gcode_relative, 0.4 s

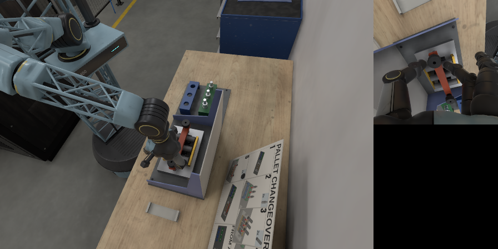R 754 -130 123, 0 1 -100, -100 2 0, 40, tips 0 -35 175, 30 99 174, 0 29 177, -30 100 174. Camera 1067 -304 849, -41 38 -83, 79 61 -11

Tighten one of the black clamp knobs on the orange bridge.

G91 G1 X-15.9 Y42.9 Z22.7 A0.0 B-0.2 C1.8 S46.8
M100 (thumb) 0.0 2.4 0.5
M100 (index) 0.0 15.9 -12.0
M100 (middle) 0.0 0.9 0.5
M100 (ring) 0.0 15.4 -11.4
